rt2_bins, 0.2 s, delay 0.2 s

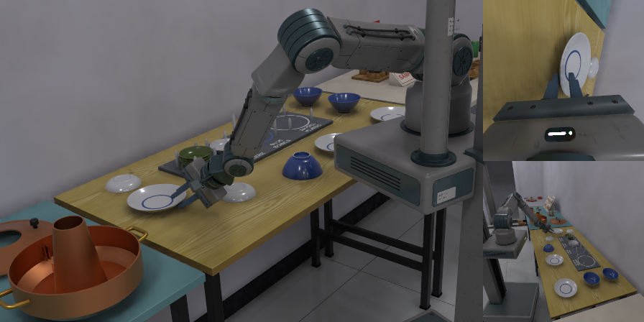R 386 531 25, 67 44 -60, 50 33 80, 20. Base. Camera -896 1017 679, 82 -43 -38, -49 -87 -8

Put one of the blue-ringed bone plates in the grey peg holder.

0 128 128 127 128 128 128 255 128 128 128
